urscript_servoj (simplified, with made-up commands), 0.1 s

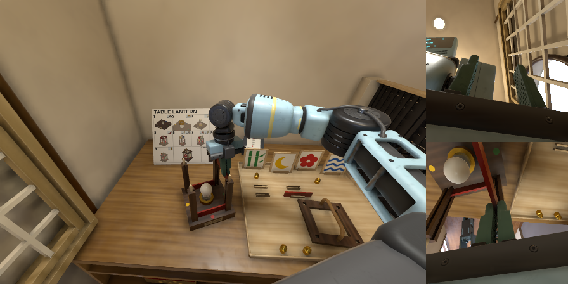R joints 103 34 -96 87 102 -94 52, 469 -188 1053, -19 -1 -98, 2 -100 1, 4. L joints -45 -2 2 117 2 88 6, 118 266 1051, 48 5 88, 4 100 -7, 52. Torso joints 512. Base. Camera 103 -27 1455, 78 -25 -57, -30 -95 0
right: servoj([1.7979, 0.5904, -1.6714, 1.5254, 1.7815, -1.6423, 0.9120])
right: rq_move(246)
left: servoj([-0.7866, -0.0311, 0.0356, 2.0438, 0.0324, 1.5354, 0.1119])
left: rq_move(135)
set_torso([0.512])
set_base([0.000, 0.000, 0.0000])

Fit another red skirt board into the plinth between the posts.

right: servoj([1.7524, 0.5765, -1.6904, 1.5155, 1.7416, -1.6115, 0.9139])
right: rq_move(255)
left: servoj([-0.7872, -0.0313, 0.0354, 2.0443, 0.0322, 1.5364, 0.1118])
set_base([0.000, 0.000, -0.0003])
